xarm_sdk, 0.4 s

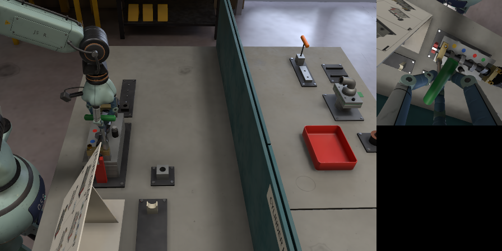R 310 48 250, -4 -3 -100, 12 99 -3, 4, tips 0 -12 146, 9 6 146, -5 4 146. Base. Camera 497 -758 977, 6 73 -68, 100 -6 3
arm.set_servo_cartesian([310.4, 47.8, 249.9, -178.1, -2.2, 173.3])
arm.set_gripper_position(23)
arm.move_thumb(0.0, -11.9, 146.5)
arm.move_index(9.2, 6.0, 146.3)
arm.move_middle(-5.5, 4.4, 146.1)
base.move(0.0, 0.0, 0.0)

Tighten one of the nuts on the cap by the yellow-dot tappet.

arm.set_servo_cartesian([309.7, 45.6, 249.7, -178.1, -2.1, 119.0])
arm.set_gripper_position(0)
arm.move_thumb(1.0, 2.1, 138.5)
arm.move_index(0.0, -6.9, 139.1)
arm.move_middle(-1.5, -0.6, 143.1)
base.move(0.0, 0.2, 0.0)
